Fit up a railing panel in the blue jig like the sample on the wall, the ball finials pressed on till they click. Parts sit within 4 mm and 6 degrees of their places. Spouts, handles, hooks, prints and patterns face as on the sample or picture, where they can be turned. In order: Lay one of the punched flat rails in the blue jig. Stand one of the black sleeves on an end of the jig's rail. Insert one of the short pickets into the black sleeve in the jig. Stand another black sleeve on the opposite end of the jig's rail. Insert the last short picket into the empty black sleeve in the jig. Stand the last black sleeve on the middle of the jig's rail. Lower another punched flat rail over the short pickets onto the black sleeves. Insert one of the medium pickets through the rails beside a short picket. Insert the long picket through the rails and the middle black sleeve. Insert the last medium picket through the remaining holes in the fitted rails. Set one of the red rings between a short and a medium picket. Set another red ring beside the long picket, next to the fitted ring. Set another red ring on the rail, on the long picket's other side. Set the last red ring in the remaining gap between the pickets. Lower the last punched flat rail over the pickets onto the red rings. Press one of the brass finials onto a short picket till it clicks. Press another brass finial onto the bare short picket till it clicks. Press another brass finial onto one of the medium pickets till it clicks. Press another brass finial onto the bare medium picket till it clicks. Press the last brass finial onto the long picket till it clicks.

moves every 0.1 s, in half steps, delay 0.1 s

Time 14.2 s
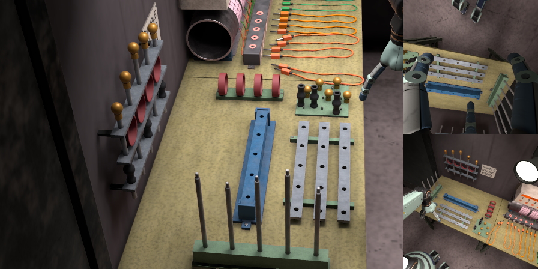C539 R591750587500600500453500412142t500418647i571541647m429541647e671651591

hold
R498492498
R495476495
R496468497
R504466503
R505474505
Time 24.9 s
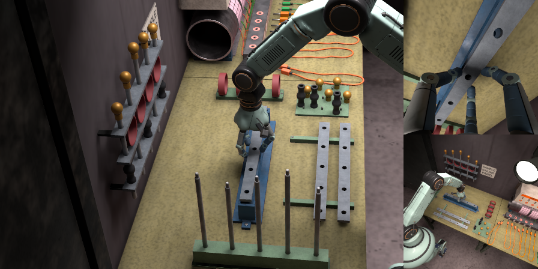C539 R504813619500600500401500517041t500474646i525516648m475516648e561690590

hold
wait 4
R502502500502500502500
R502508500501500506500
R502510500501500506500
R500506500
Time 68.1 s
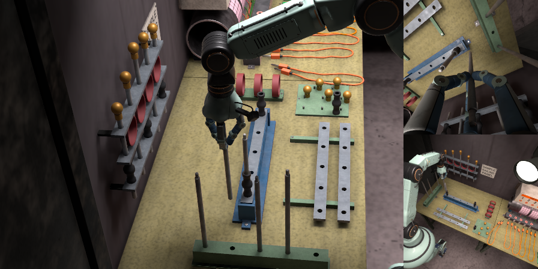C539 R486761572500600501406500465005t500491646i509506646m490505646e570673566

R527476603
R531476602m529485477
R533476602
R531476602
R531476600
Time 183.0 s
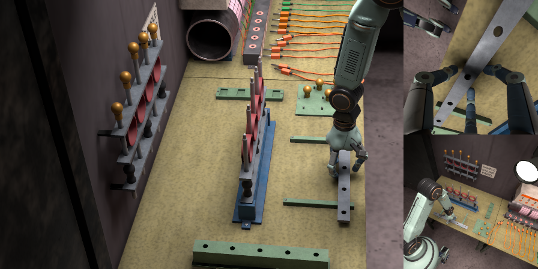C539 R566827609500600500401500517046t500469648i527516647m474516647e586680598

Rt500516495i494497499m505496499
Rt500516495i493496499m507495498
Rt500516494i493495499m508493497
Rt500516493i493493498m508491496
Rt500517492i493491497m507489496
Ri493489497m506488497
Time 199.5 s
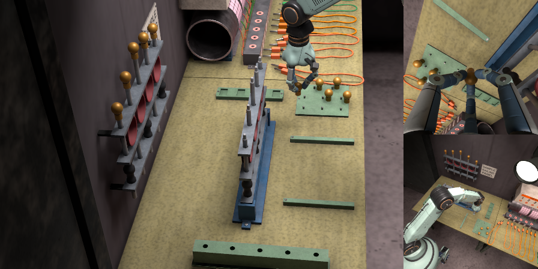C539 R539792660501600500401501511018t500484646i515508646m484509646e593680614

R469454412
R471456413498502500500
R469456410
R469454412
R469454412498502500500
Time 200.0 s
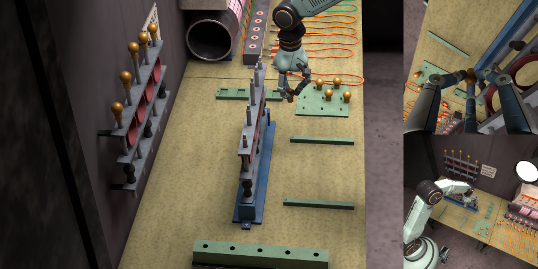C539 R531781638501600501401500512018t500484646i515508646m484509646e596672600

R469456412i469485478
R471456413500502500500
R469454414500502500500
R467454412
R465454414498502500500
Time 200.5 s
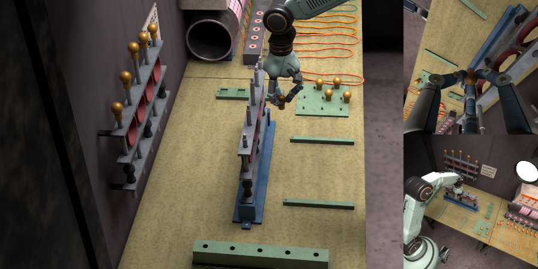C539 R523769614501600501401501514018t500484646i515509646m484509646e597668589

R460456417
R456456420
R450456419
R445456423500502500500
R446460431
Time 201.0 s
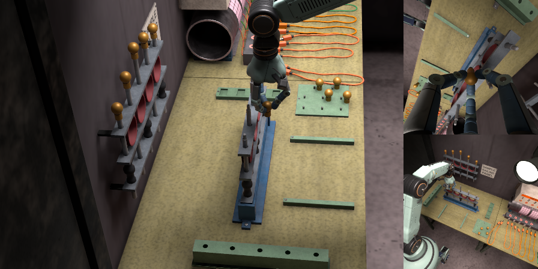C539 R509755590501600501401501516018t500484646i515509646m484509646e592670581

R451464440498502502500
R457470449
R467482463t500521488i468486478m530483478
R476492472500500500500
R486504484
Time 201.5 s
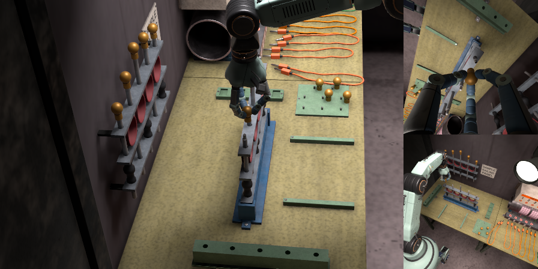C539 R498749577501600500401501516018t500484646i515509646m484509646e584677577

R493512493
R498510498
R500504500
hold
hold
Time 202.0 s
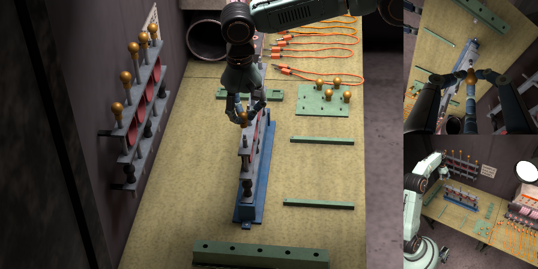C539 R497751576501600500401501516018t500484646i515509646m484509646e583678576

R500500500
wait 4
R500514500
R502526500
R502528500
R500522500
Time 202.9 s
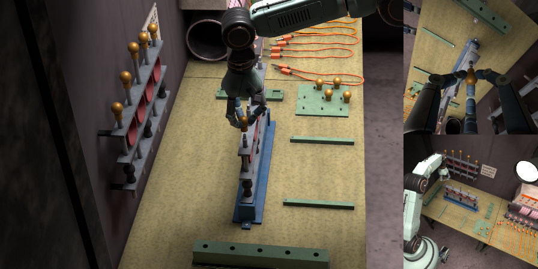C539 R497755576501600500401501516018t500484646i515509646m484509646e583678576

R500518500
R500514500
R500508500
hold
hold
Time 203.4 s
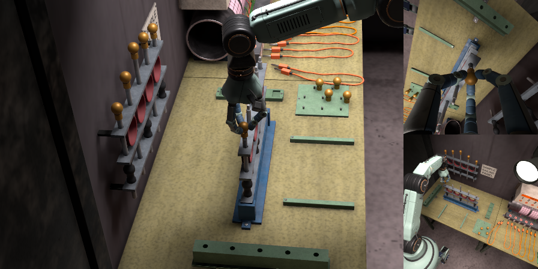C539 R497758576501600500401501516018t500484646i515509646m484509646e583679576

R500508500
R500516500
R500520500
R500522500
R500528500
R500534500t500522487i471482478m529483479
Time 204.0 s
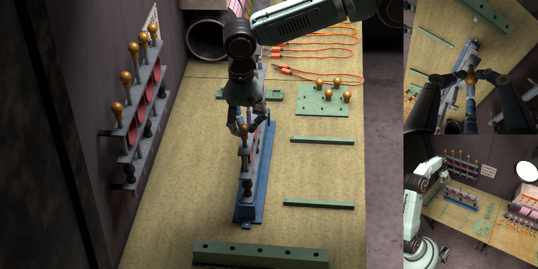C539 R498761576500600500401500516018t500484645i515509646m484509646e582679576

R500534500
hold
hold
R498522500t500517492i477487487m523487487
R498512500t500506498i491495497m508495497
R498504500t500499500i501500500m499500500
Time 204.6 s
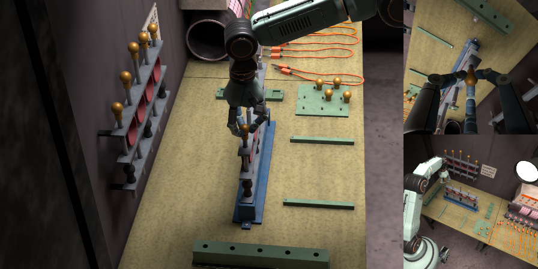C539 R498761576500600500401500517019t500483646i515508646m484509646e582679576

R498500500t500497500i502501500m498501500
R500498500t500496499i504502499m497502499
Rt500488500i510506500m490506500
Rt500488501i510506501m490506501
Rt500492501i507504501m494504501
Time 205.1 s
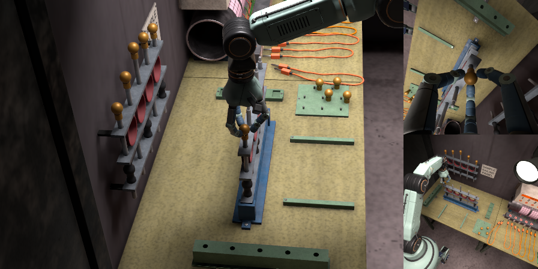C539 R498760576501600500401501516036t500474646i523512646m477513646e582679576

hold
hold
hold
R500482500
R501462504
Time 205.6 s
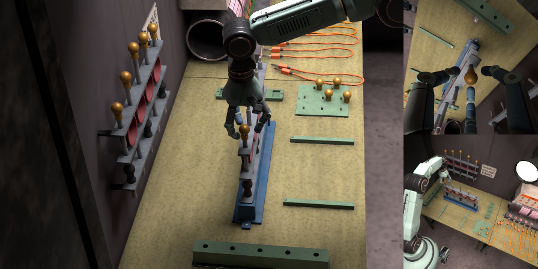C539 R497757576501600500401500516046t500469646i527515646m473516646e583679576

R513452522500498500500
R526454544500496500500
R540464567500494500500
R550478583500492500500
R555488591500492500500
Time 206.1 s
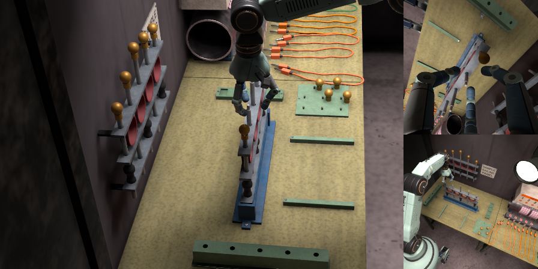C539 R506748590500600500401500512046t500469646i527515646m473516646e591671581

R555496589500492498500
R555508589500492498500
R553522587500490500500
R550534584502490500500
R548544582502492498500
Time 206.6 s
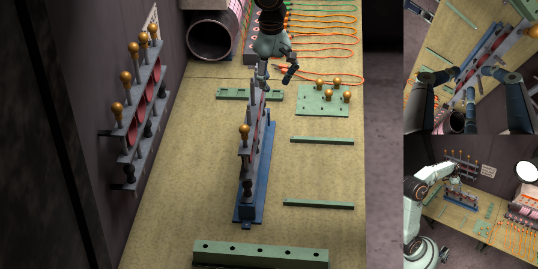C539 R521752614500600500400500503046t500469646i527515646m473516646e601665589

R547550578502492498500
R545554578500492500500
R545554578500492500500
R547554578502492500500
R547554576502492500500
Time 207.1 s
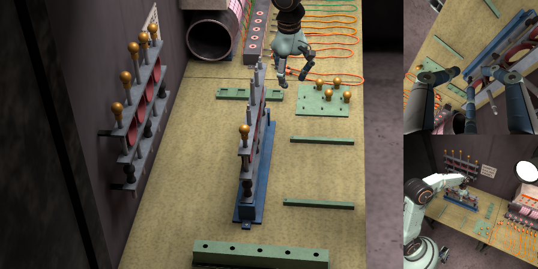C539 R534767636500600500400500496046t500469646i527515646m473516646e602666597

R547554576502492500500
R547556578502492498500
R545556578500492498500
R545556576500492500500
R547554576502492500500
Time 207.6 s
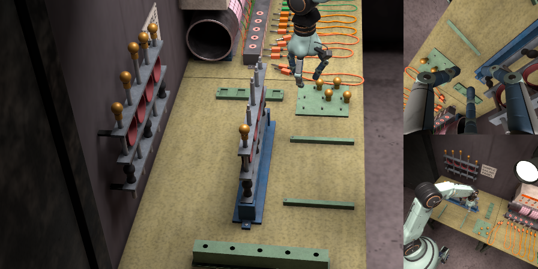C539 R546782657501600499401501488046t500469646i527515646m473516646e601671609

R547554576502492500500
R547554578502492500500
R547554578502492500500
R547556578500492500500
R545556578500492500500
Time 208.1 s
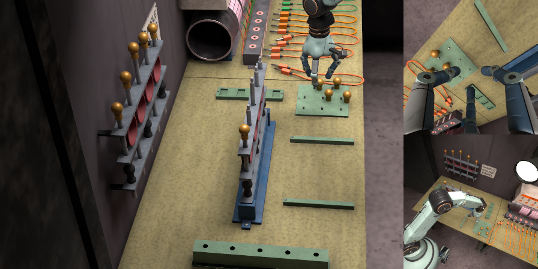C539 R559797678500600499402500480046t500469646i527515646m473516646e601680624

R545554574502492500500
R541550565502492500500
R531544551
R519538533502498498500
R511536520502498498500
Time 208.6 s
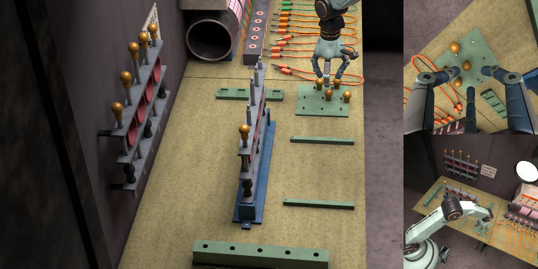C539 R569811694501600500403501474046t500469646i527515646m473516646e602691636

R505528509
R502520502
R500512500
R500508500
hold
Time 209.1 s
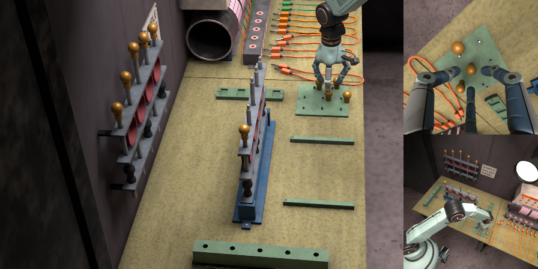C539 R570815695501600500403501474046t500469646i527515646m473516646e601694638

hold
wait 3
R500512500t500504500i496498500m503498500
R500526500
R498532500t500504500i496498500m503498500
R500530500t500504500i496498500m503498500
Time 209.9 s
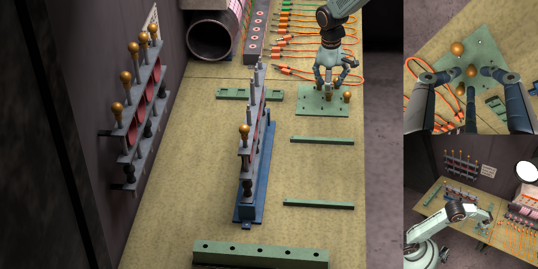C539 R570819695501600500403501474040t500472646i524513647m475514646e600697639

R500522500500498502500t500504500i496498500m503498500
R500512500t500504500i496498500m504498500
R500506500500500500500t500504500i496498500m504498500
Rt500504500i496498500m504498500
Rt500504500i496498500m504498500
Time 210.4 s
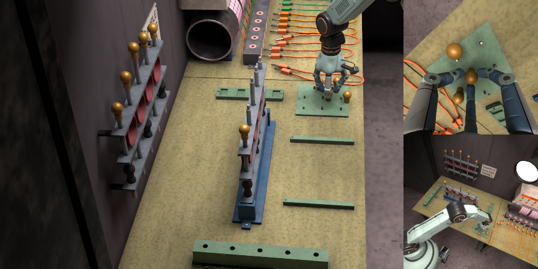C539 R570823695501600500404501473026t500479646i518510647m481511646e600699640

Rt500504500i496498500m504498500
Rt500504500i500500499m504498500
Rt500504498i494497497m505497498
R500496500t500512494i482490490m516490491
R500482500t500516491i477487486m521487486
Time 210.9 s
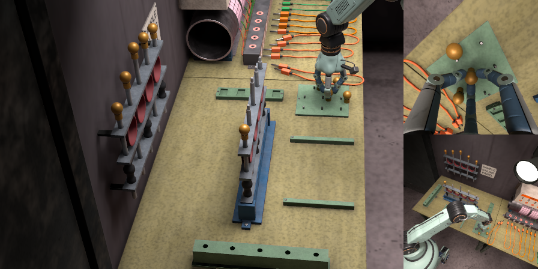C539 R570823695501600500404501473021t500482646i517510646m484510647e600699640

R500464500m520488487
R496440497500502500500i479488487
R491422493t500516491i478487486m521488487
R474418484500506500500t500519490i475486484m523486485
R457420475500510500500t500521488i473484481m526485482
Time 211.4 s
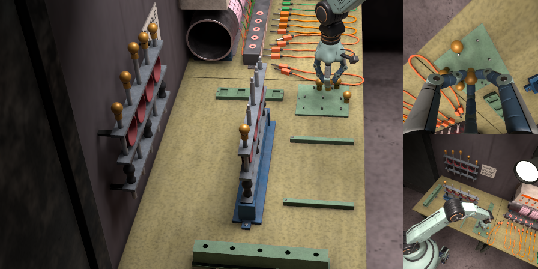C539 R567806693500600501403500476019t500483646i515509646m485509646e602689634

R442422467500512500500t500522488i471484480m527484481
R437428464498514500500
R435430464498514500500i472484480
R435430464500514500500
R435432462500514500500
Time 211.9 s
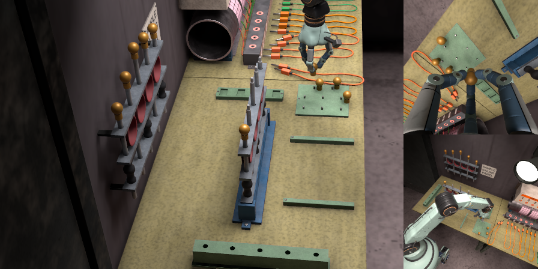C539 R552788685501600500401501487018t500484646i515509646m485509646e599682624

R437432462500514500500
R437432464500514500500
R437430464498514502500
R437432464498514502500
R435432464500514500500
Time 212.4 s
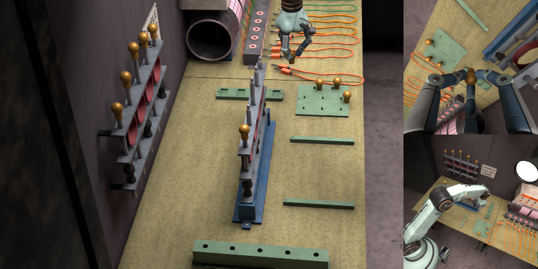C539 R534769675500600500400500501018t500484646i515509646m485509646e595681617

R437434464500514500500
R441436465500514500500
R450446470500512500500
R457456475500510502500
R466468483500506502500
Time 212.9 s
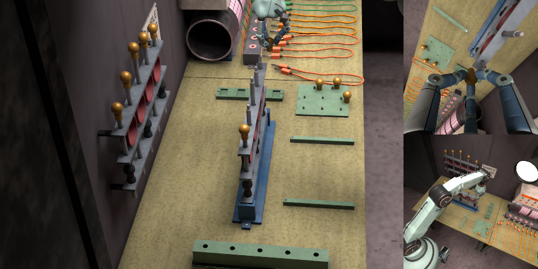C539 R517751665500600501401500514018t500484646i515509646m485509646e588685614

R474480486498504500500
R483496491500504500500
R492510497
R498510498
R500506500
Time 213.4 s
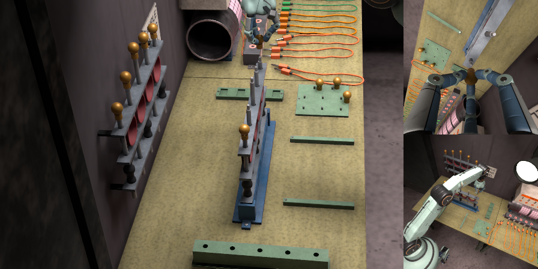C539 R513751663500600501401500517018t500484646i515509646m485509646e585688614

R500502500
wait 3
Rm528484480
hold
hold
R500512498
R500526498
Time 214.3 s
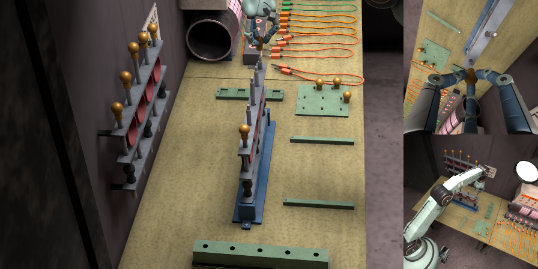C539 R513751663500600501401500517018t500484646i515509646m485509646e586688614

R500528498
R500522498
R500516500
R500514500
hold
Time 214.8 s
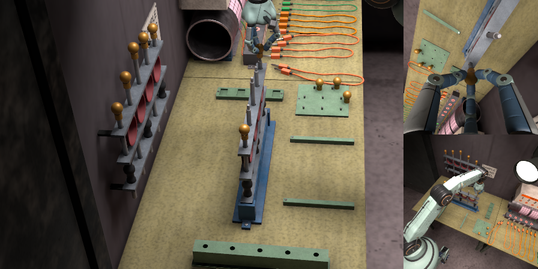C539 R513758662500600501401500517018t500484646i515509646m485509646e585688614

R500502500
hold
hold
R500506500
R500516500
R500520500
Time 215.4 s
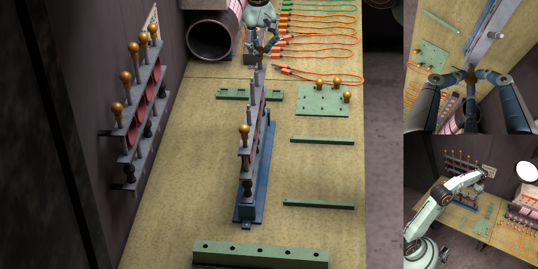C539 R513760663500600501401500517018t500484646i515509646m485509646e585688614

R500520500
R500526500
R500530500
R500530500
Rt500521488m527484481
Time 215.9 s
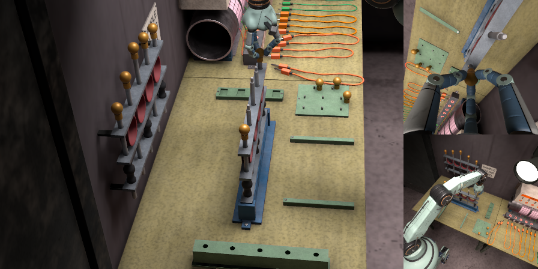C539 R513761662499600501401499517018t500484645i515509645m485510645e585688614

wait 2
R500518502t500511495i485491492m515491492
R500508502t500500501i500499500m501500500
R498502502t500498500i501501500m499501500
R500496500t500496500i503502500m497501500
R500496500t500489500i509505500m491505500
R500496500t500488500i511506500m489505500
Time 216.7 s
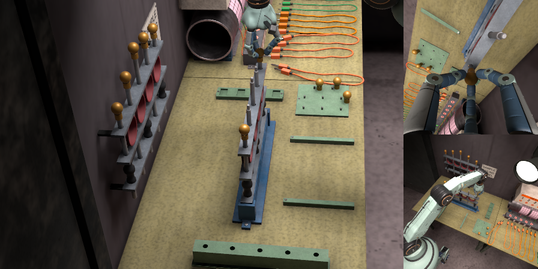C539 R513760663500600501401500517029t500478646i520512646m480512645e585688614

Rt500491501i507504501m493504501
Rm497501501
hold
hold
R500482500
R504464499
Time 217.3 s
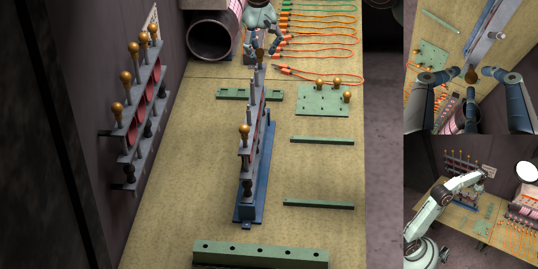C539 R513758663500600501401500517046t500469646i527516647m473515646e585688614

R527464498
R555478498
R579502500
R593526502
R591544512
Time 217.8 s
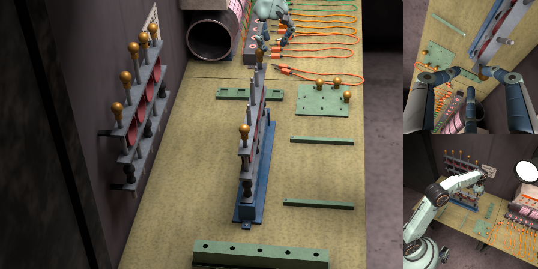C539 R529756662500600501401500517046t500469646i527516647m473515646e597675610

R584556523
R576566532
R569570537
R567570541
R567570541
